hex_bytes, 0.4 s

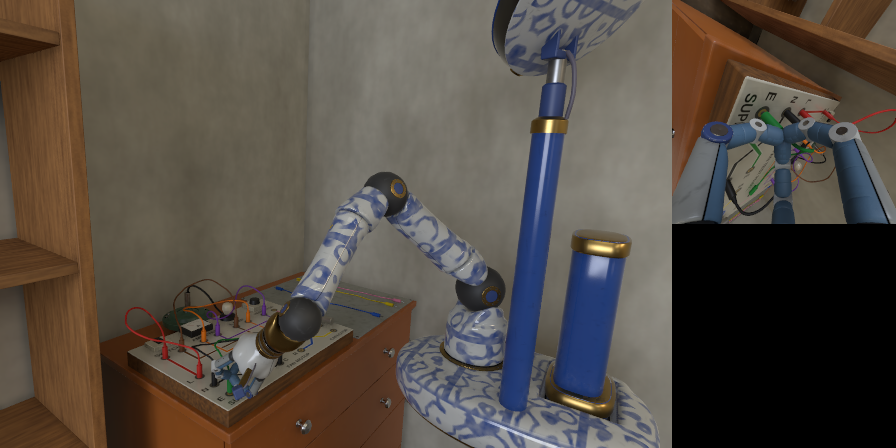R -202 460 738, -60 69 39, -56 -72 41, 1, tips 0 -9 130, 7 2 133, -8 3 132. Base. Camera 1439, 1 18 98, 100 -4 0

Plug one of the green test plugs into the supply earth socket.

7F879686C800800800FFF80080080080080080080F7F47FF800800800
